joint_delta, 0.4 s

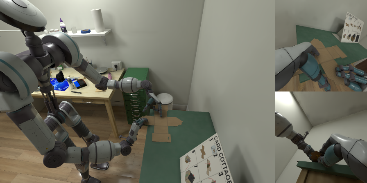R joints 22 10 -42 68 -3 55 27, 577 155 815, 53 84 -8, 13 2 99, 0, tips 21 48 152, 29 64 154, 7 65 154. L joints 18 28 -3 92 72 -65 11, 625 238 827, -16 -74 -65, -99 10 13, 85, tips 21 14 152, 22 -129 153, 8 -55 93. Torso joints 550. Camera 783 -595 1651, -25 78 -58, 97 25 -8

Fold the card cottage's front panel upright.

R478549491649542259591500t503526489i499483492m500491495 L500498500492506502493501t500500500i500500500m500500501
